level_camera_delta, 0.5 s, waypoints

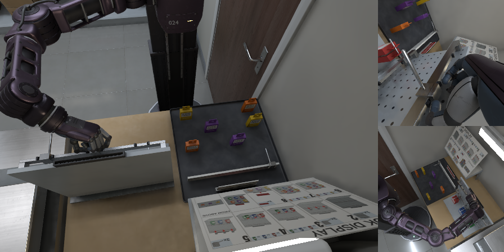R -230 546 204, 8 89 -46, 98 2 20, 18, tips 14 18 91, 14 62 92, 5 36 62, -8 33 56, -18 33 50. Base. Camera 1768, 3 89 46, 100 -4 0

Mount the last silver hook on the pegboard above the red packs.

R506464544500500500501t500499500i500500500m500500500r500500500l500500499 B500500500
